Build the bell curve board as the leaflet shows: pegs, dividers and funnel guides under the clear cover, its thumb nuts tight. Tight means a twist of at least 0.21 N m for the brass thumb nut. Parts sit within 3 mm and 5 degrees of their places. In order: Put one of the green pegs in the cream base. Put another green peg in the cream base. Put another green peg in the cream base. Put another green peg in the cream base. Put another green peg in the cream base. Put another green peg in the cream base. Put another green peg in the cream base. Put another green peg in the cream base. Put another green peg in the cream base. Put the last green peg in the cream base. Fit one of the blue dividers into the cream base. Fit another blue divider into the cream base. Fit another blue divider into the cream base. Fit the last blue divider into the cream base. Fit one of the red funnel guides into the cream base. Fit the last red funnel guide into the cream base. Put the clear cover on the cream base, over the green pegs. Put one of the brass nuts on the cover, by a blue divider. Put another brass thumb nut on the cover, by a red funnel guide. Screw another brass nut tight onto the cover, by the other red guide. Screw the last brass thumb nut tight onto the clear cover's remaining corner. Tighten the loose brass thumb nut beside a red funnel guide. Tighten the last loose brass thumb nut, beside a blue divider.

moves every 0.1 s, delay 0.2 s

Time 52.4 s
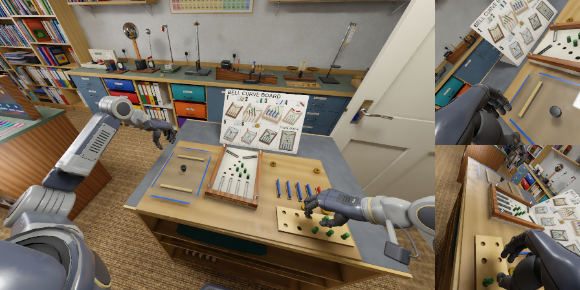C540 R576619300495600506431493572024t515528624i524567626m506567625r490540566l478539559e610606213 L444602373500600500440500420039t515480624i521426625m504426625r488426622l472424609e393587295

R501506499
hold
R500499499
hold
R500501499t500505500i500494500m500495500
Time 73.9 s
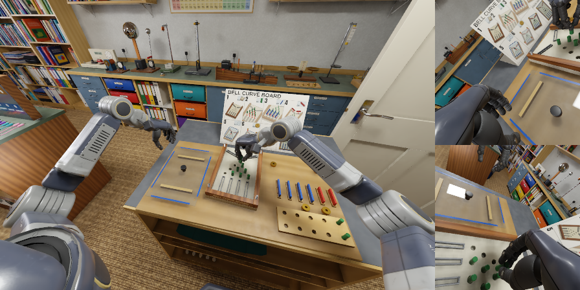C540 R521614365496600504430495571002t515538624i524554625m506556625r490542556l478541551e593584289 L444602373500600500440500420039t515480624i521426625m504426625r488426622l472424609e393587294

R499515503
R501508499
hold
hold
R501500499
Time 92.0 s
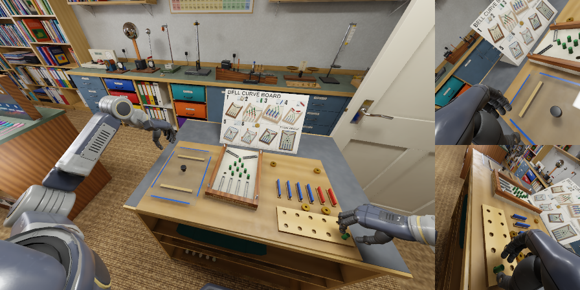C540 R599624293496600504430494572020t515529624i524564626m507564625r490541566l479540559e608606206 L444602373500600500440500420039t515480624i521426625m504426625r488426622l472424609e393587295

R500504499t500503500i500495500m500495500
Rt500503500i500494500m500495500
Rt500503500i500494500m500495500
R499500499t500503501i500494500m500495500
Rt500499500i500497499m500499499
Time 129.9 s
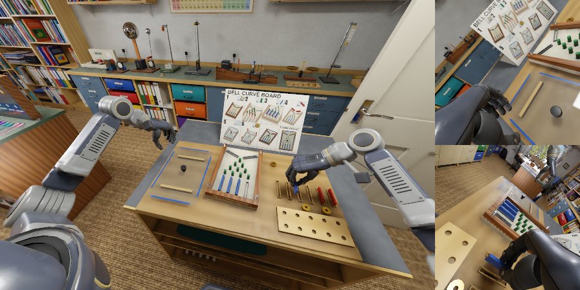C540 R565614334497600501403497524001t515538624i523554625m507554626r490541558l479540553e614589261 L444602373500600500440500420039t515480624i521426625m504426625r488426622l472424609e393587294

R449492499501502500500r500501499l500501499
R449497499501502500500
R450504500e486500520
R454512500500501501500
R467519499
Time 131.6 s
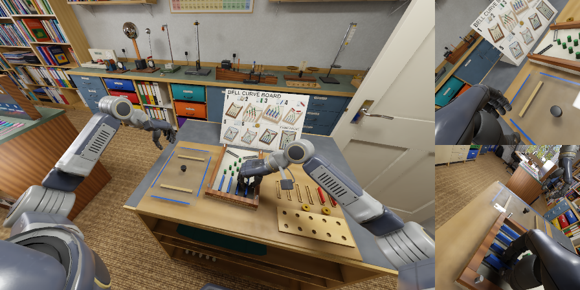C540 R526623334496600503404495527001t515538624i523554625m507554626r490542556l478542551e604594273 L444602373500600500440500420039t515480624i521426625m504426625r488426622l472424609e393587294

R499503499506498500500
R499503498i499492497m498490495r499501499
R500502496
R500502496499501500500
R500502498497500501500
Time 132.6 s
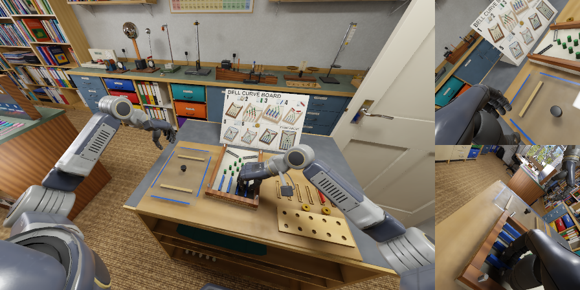C540 R526626334494600505403493525001t515538624i524554625m505553626r489543556l478542551e604596272 L444602373500600500440500420039t515480624i521426625m504426625r488426622l472424609e393587294

hold
hold
R501500499
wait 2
Rt500508498i499496499m500495498
Rt501500500i500499500m500499500
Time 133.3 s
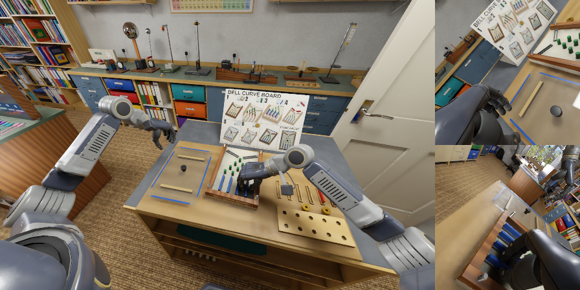C540 R526626334494600505403493525001t515538624i524554625m505553626r489543556l478542551e604596272 L444602373500600500440500420039t515480624i521426625m504426625r488426622l472424609e393587294

Rt500499500i500501500m500501500
Rt500498500i500503500m500503500
Rt500497500i500504500m500504500
Rt500492500i500509500m500510500r500499502l500499501
Rt500494500r500498506l500500503
Rt500497500m501506500r500499504l500499503
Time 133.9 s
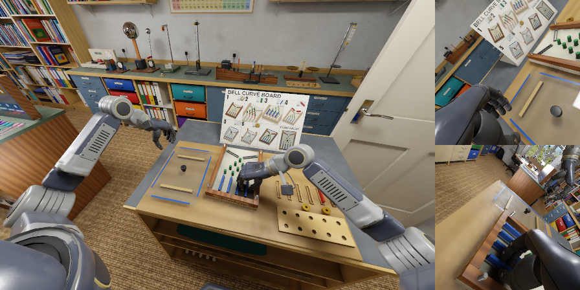C540 R526626334494600505403493525009t515534624i524558626m505557626r489543556l478542551e604596272 L444602373500600500440500420039t515480624i521426625m504426625r488426622l472424609e393587294

Rm501506500r501497504l501498506
Rm501506501r500499505
R499496499t500499500m501507501l500500503
R499489498r500501503l500500502
R504483498m501506501r500500502
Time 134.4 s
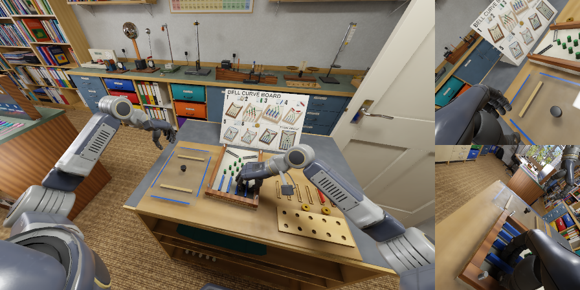C540 R527626334494600505403493525018t515530624i524565626m506561624r490540563l478539558e604596272 L444602373500600500440500420039t515480624i521426625m504426625r488426622l472424609e393587294

R513481498m500499500r500500501
R526483498499500500500m499497500l501500501
R539486498e514491488
R546490497499499500500e515492484
R550494497e513495483
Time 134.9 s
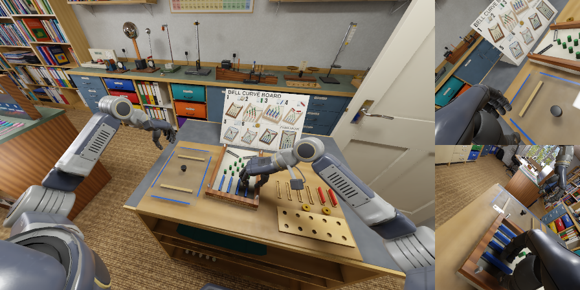C540 R534617334494600505403494525021t515529624i524565626m506565625r490540566l479539560e609592269 L444602373500600500440500420039t515480624i521426625m504426625r488426622l472424609e393587294

R551497497499499499500e511498483
R550499497499499499500e510496485
R550500497e509495487
R550502498499499500500e508495489
R550504497e506495492
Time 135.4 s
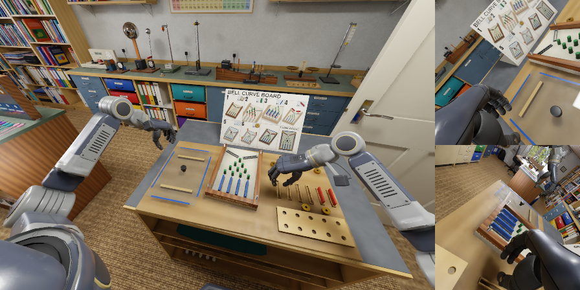C540 R561615333495600504403494523020t515529624i524565626m506565625r490540566l479539560e615590259 L444602373500600500440500420039t515480624i521426625m504426625r488426622l472424609e393587294

R550505497499499499500e505495493
R548508497e504495496
R546511498499499499500e503494498
R540513498e502494501
R532515498
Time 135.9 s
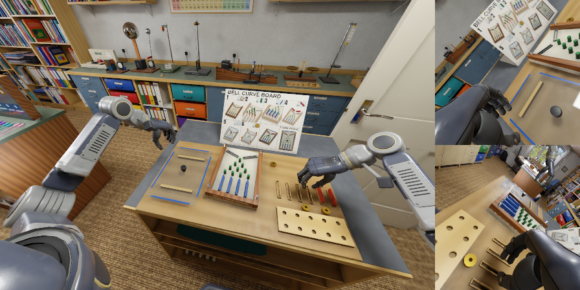C540 R588619332495600502403495522020t515529624i524565626m506565625r490540566l479539560e618588255 L444602373500600500440500420039t515480624i521426625m504426625r488426622l472424609e393587294

R521516498
R509514498
R501509499
R499504499
hold
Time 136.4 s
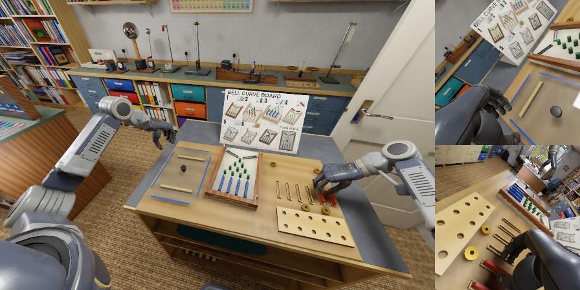C540 R600627331495600501402495521020t515529624i524565626m506565625r490540566l479539560e617589255 L444602373500600500440500420039t515480624i521426625m504426625r488426622l472424609e393587294

hold
hold
R501504499t500504500i500494500m500495500
R501508499
R500509499t500504500i500494500m500495500
R499507499t500504500i500494500m500495500
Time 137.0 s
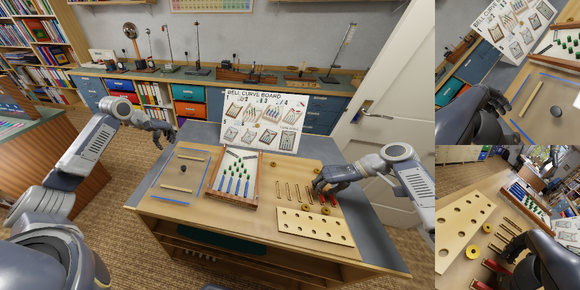C540 R601629332496600501402495521016t515531624i524562626m506562625r490540566l479539560e617590255 L444602373500600500440500420039t515480624i521426625m504426625r488426622l472424609e393587294

R499504499t500504500i500494500m500495500
Rt500504500i500493499m500495500
R500500499t500504500m500495500
Rt500502499i499497499m500499499
Rt501509497i498495498m500497498r500500498l500500498
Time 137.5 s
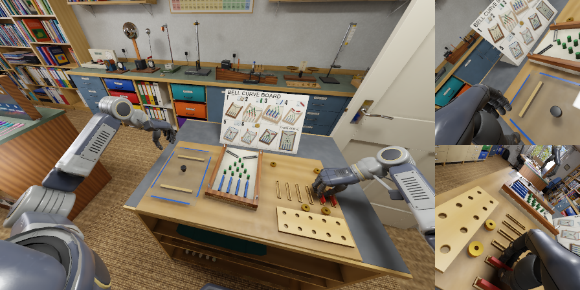C540 R600631332496600501402495521004t515535625i525554626m506555626r490540566l479539560e616591255 L444602373500600500440500420039t515480624i521426625m504426625r488426622l472424609e393587294

R500499499t502515494i497492497m500494496r500500497
R500492499t502517494i497491496m500493496l501500497
R497484501500502500500i497490496m499493496r500500497
R489480507500506500500r500500497l501501498
R480478515500511500500m499493497l500500498e501493506
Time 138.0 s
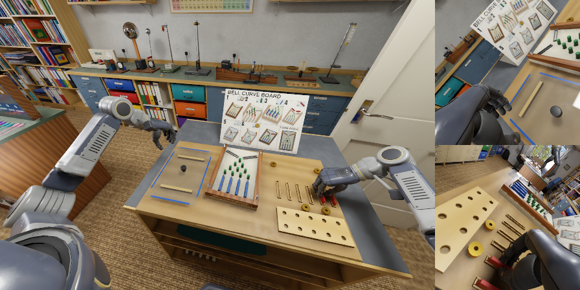C540 R600629332496600501403495522001t515537624i523553626m507554625r490540563l479539557e617590255 L444602373500600500440500420039t515480624i521426625m504426625r488426622l472424609e393587294

R472480521500515500500r500500497l500500498e500494508
R467484524500517500500e497497510
R465487525500519500500r500501497l500501498e495499512
R466489526500519500500e495497513
R466491526501519500500
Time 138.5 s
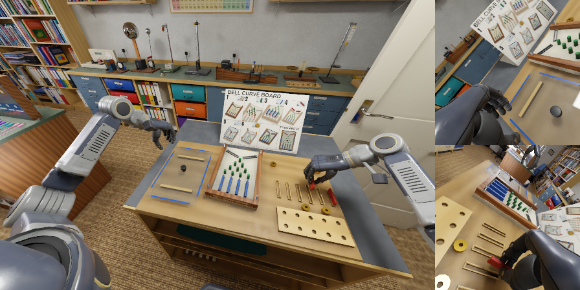C540 R587620342496600501411496545001t515537624i523553626m506554625r490540559l479540554e616588259 L444602373500600500440500420039t515480624i521426625m504426625r488426622l472424609e393587294

R466492526501519500500r500501498l500501498
R466494525501519500500
R466495525500519500500
R466496525500519500500r500502499e488491523
R466497525501519500500e486490525
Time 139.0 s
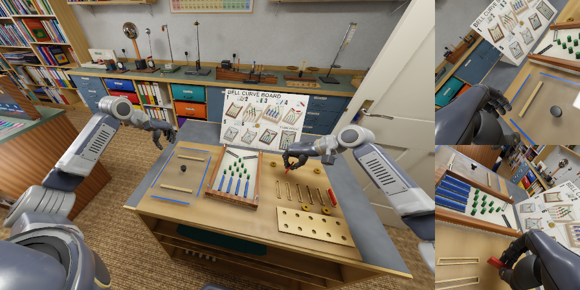C540 R569616357497600503432496574001t515537624i523553626m506554625r490541556l478542551e612585268 L444602373500600500440500420039t515480624i521426625m504426625r488426622l472424609e393587294

R466499525501519500500e483491526
R466501525501519500500e480489528
R466503526501519500500
R467506525500518500500
R472510521500516500500
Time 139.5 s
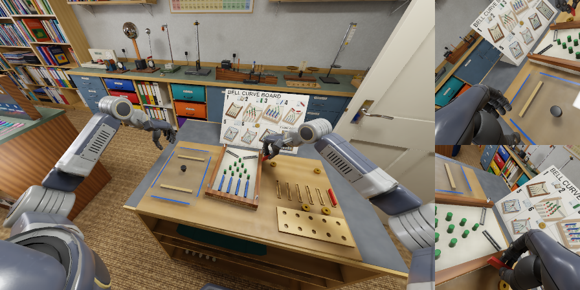C540 R550615371498600503462496593001t515537624i523553626m506554625r490543556l478542551e602579283 L444602373500600500440500420039t515480624i521426625m504426625r488426622l472424609e393587294

R479514516501513500500
R488515509501508500500
R496513503
R500507499
R501502498
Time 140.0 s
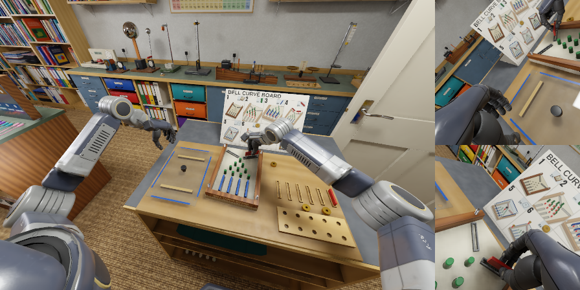C540 R538622380499600504484496599001t515537624i523553626m506554625r490543556l478542551e592580290 L444602373500600500440500420039t515480624i521426625m504426625r488426622l472424609e393587294

hold
hold
hold
R501499499500501498500t501515495i499491497
R501499499501502496500
R500501499501502496500
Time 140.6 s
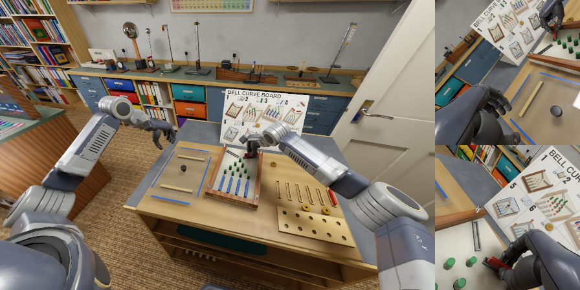C540 R538623381500600504484496599001t515538624i523553626m506554625r490543556l478542551e591581291 L444602373500600500440500420039t515480624i521426625m504426625r488426622l472424609e393587294

R499503499500501497500
R498503499500500498500
R497501498
R499502498500500502500
R501503499500500505500
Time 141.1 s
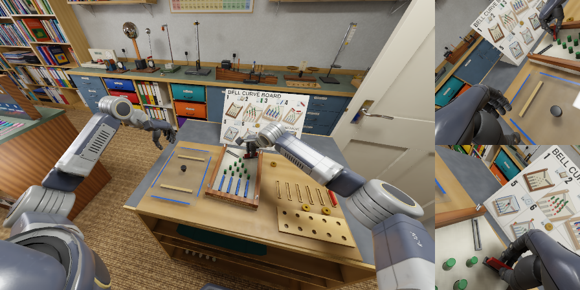C540 R538624381505600505486496599001t514537624i524553626m506554625r490543556l478542551e590580292 L444602373500600500440500420039t515480624i521426625m504426625r488426622l472424609e393587294

R502504499499500505500
R503505499499500504500
hold
hold
R499499499500500499500
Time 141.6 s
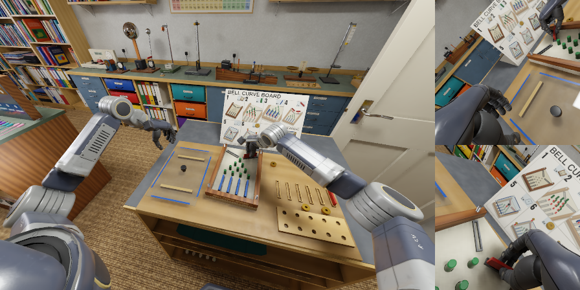C540 R538625381498600504486496599001t514537624i524552626m506554625r490543556l478542551e591582291 L444602373500600500440500420039t515480624i521426625m504426625r488426622l472424609e393587295

hold
hold
Rt503516494
hold
hold
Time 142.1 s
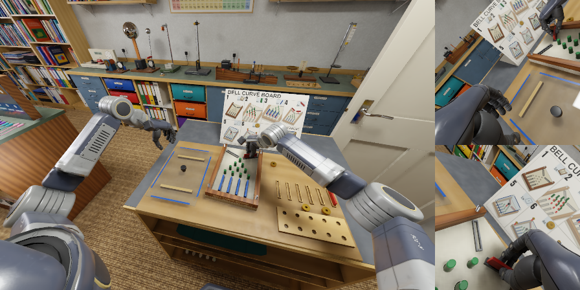C540 R537625381499600504486496599001t514537624i524553626m506554625r490543556l478542551e591582291 L444602373500600500440500420039t515480624i521426625m504426625r488426622l472424609e393587294

R499500498500499499500
R501502497
R502503497
R501503498
R500502498
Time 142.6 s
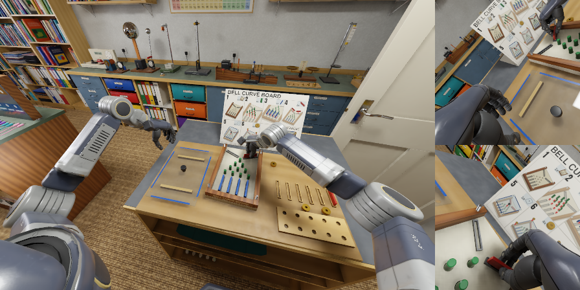C540 R538625381500600504486496599001t515538624i525553626m506554625r490543556l478542551e591582290 L444602373500600500440500420039t515480624i521426625m504426625r488426622l472424609e393587294

R498502497
hold
hold
R499501498
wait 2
R499498498
R499495498
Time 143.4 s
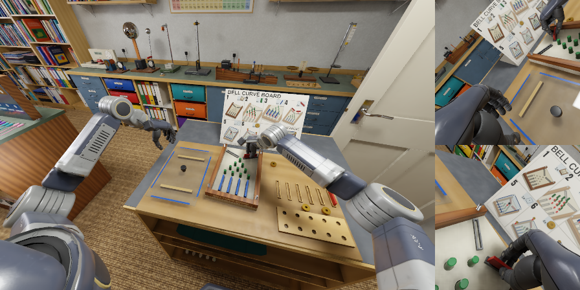C540 R538625381500600504486496599001t515538624i524553626m506554625r490543556l478542551e591582291 L444602373500600500440500420039t515480624i521426625m504426625r488426622l472424609e393587294

R499493498
R499493498t503515495i497490496
R501495498
hold
hold
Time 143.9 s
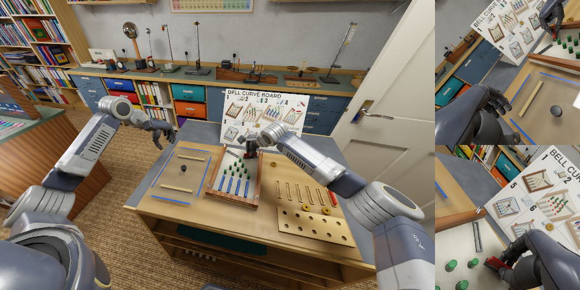C540 R537623380500600504485496599001t515538624i524553626m506554625r490543556l478542551e591581291 L444602373500600500440500420039t515480624i521426625m504426625r488426622l472424609e393587294

hold
hold
R502499499502501497500
R503499499504501493500
R501501499503501494500
R500503499501501496500
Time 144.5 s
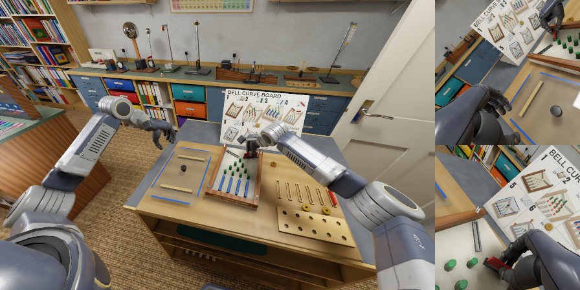C540 R538623380504600506486495599001t515538624i524553626m506554625r490543556l478542551e591581291 L444602373500600500440500420039t515480624i521426625m504426625r488426622l472424609e393587294

R499503499
R497501498500500500500
R498501498500500503500
R501502499500500505500
R502504499500500505500
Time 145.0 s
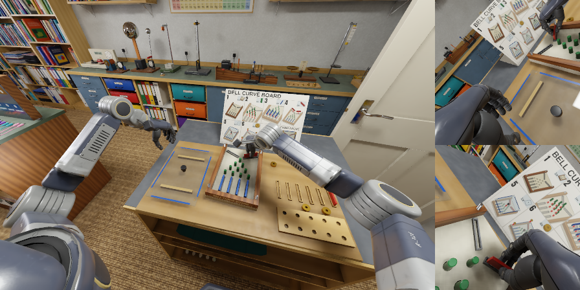C540 R537624380508599507487494599001t515538624i524553626m506554625r490543556l478542551e590581291 L444602373500600500440500420039t515480624i521426625m504426625r488426622l472424609e393587294

R502504499499500504500
hold
hold
hold
R501501498
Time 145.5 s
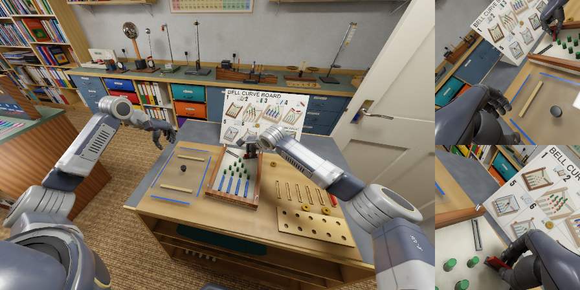C540 R538625381502600506487494599001t515538624i524553626m506554625r490543556l478542551e591583290 L444602373500600500440500420039t515480624i521426625m504426625r488426622l472424609e393587294

R502501498
R502501499
hold
R500500498
R499499498
